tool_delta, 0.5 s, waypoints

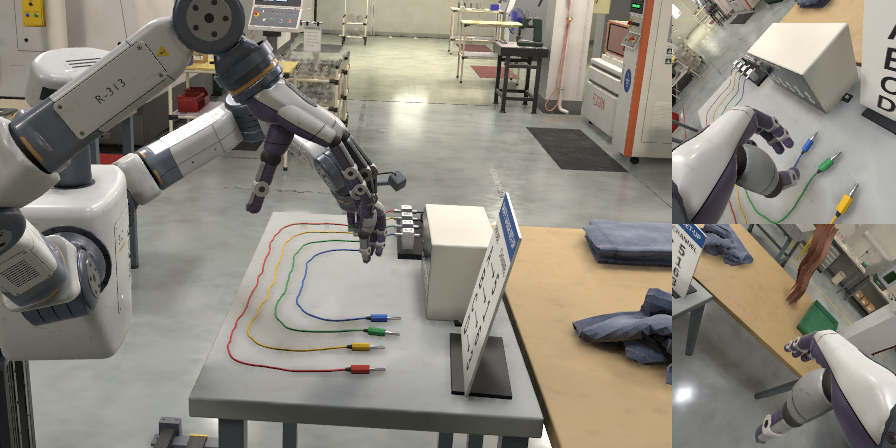R -21 251 860, 0 100 0, 99 0 11, 96, tips 15 -12 123, 21 106 124, 4 106 125, -13 107 122, -28 104 102. L 85 532 1496, 6 100 -1, -40 1 -92, 25, tips 15 -27 125, 24 -67 125, 6 -67 125, -10 -41 66, -22 -39 59. Base. Camera 1562, 1 30 95, 100 -3 0

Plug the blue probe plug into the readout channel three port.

R500500500500500500500 L442440616502501449499t500500500i500500500m500500500r500500500l500500500 B500500500
